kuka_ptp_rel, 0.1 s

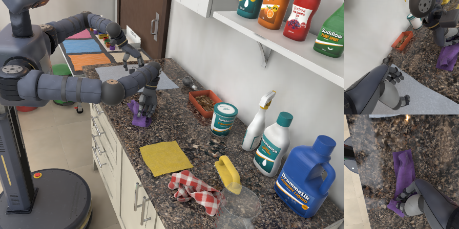R joints 88 8 -93 67 88 -103 -6, 520 -78 756, -34 -74 -58, 24 53 -82, 0, tips 14 37 125, 22 50 126, 6 51 126, -13 47 122, -28 49 110. L joints 93 64 -82 127 67 -76 56, 489 215 847, 0 0 -100, -99 17 0, 45, tips 15 -17 124, 21 -76 125, 4 -77 125, -13 -77 122, -28 -78 109. Torso joints 673. Base. Camera 434 -1147 1509, 18 81 -56, 98 -13 12

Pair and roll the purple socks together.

R: SET_thumb({thumb_x -2.0, thumb_y -18.0, thumb_z 9.0})
R: SET_index({index_x 1.0, index_y 16.0, index_z 7.0})
R: SET_middle({middle_x 0.0, middle_y 10.0, middle_z 4.0})
R: SET_ring({ring_x 0.0, ring_y 5.0, ring_z 0.0})
R: SET_little({little_x -1.0, little_y 5.0, little_z 0.0})
L: GRIP(44.4)
